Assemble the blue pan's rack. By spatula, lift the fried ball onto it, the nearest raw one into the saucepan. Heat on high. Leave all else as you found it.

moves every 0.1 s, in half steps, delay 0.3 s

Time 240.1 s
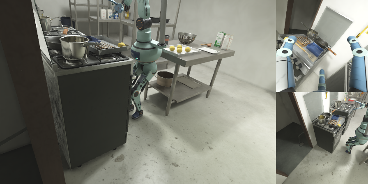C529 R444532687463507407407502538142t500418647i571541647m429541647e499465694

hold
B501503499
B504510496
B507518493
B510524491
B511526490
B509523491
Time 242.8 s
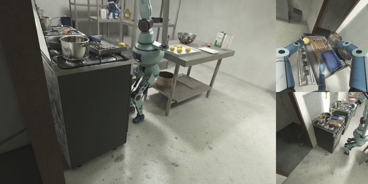C529 R443538648518537409402505482091t500441647i544526647m456526647e497466678

R486520418524468508500t500509500i489494500m511494500
R487520420523472509500t500511500i489494500m511494500
R487520422521476510500t500512500i489494500m511494500
R488520424520478513500t500512500i489494500m511494500
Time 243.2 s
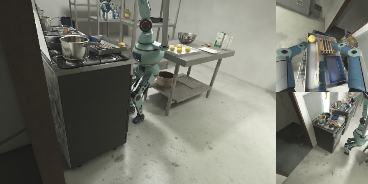C529 R440543631540554426410507456065t500452647i532519647m468519647e491468674

R490520427519482514500t500512500i495497500m505497500
R490520427519484514500t500513500i495497500m505497500
R490520430516486513500t500512500
R492522433514488514500t500504498i492495497m508495497
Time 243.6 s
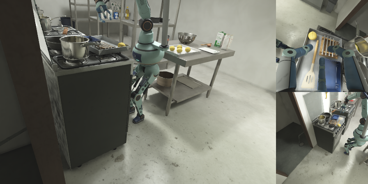C529 R437547615547568443419508442037t500467647i520512647m480512647e485471669

R492524438515492516500t500512494i482489490m518489490
R492524438514494517500t500505499i495497498m505497498
R494522440513494516500t500511497i491495495m509495495
R493524442512496514500t500514494i487493491m513493491
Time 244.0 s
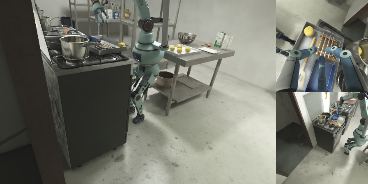C529 R435553601544579458424508435015t500479644i511506644m489506644e482474662

R494524444511496517500t500495503i510506505m490506505
R495524446509498518500
R496524447508498516500
R496526447508498516500
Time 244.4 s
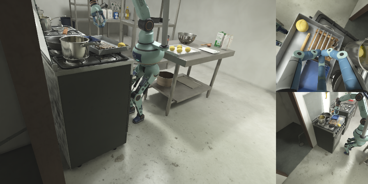C529 R433558589536588468426505433001t500489642i507503641m493503641e479477655

R496528450506500513500
R495526456504500509500
R495526460503498508500
R495522467501496504500
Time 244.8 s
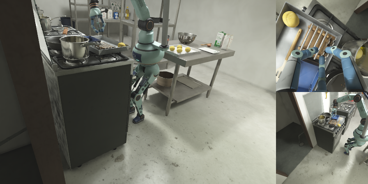C529 R431564578526593474427502432024t500480647i517510647m483510647e478481648

R497516478
R497508488
R498504494
hold
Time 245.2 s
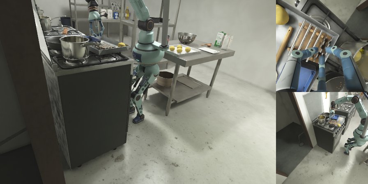C529 R430569571524594476428500431024t500480647i517510647m483510647e476485643

hold
hold
hold
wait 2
R498506501
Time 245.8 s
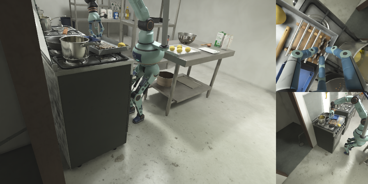C529 R430569570524594475428500431024t500480647i517510647m483510647e475485642

R497514502
R494526502500498500500
R492534503
R492540503
R492538503
R497534502
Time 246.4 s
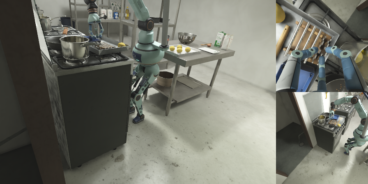C529 R429573570524594475429500430024t500480647i517510647m483510647e474487641

R498528501
R500518500
R500512500
hold
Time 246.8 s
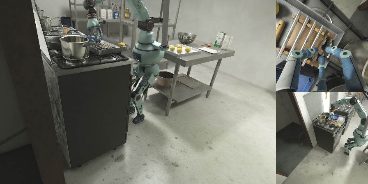C529 R428581571524594476429500430024t500480647i517510647m483510647e472489640

hold
Rt500505500i495497500m505497500
hold
Rt500505500i494497500m506497500
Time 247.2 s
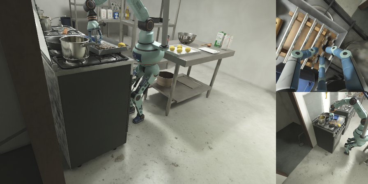C529 R428583571524594475429500430024t500480647i517510647m483510647e471490640

Rt500505500i494497499m506497499
Rt500505500i494497499m506497499
Rt500505500i495497500m505497500
Rt500502499i499498499m502498499
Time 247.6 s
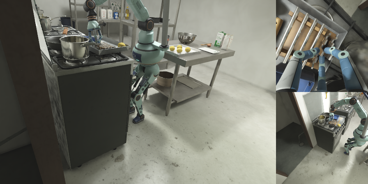C529 R428583571524594475429500430013t500485647i512507647m488507647e471490640

Rt500505497i495496496m505496496
Rt500508495i492494494m508494494
Rt500510495i491494494m508493494
Rt500510495i492494495
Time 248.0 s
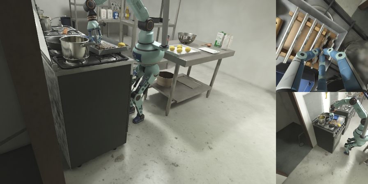C529 R428583571524594475429500430006t500488647i508506647m492506647e471490640

hold
Ri494493495
hold
hold
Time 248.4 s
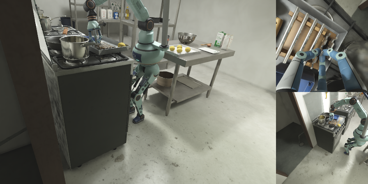C529 R428583571524594475429500430002t500489647i506505645m494505645e471490640

R500490500
R500480500i494493496m506493496
R498462501
R498448504
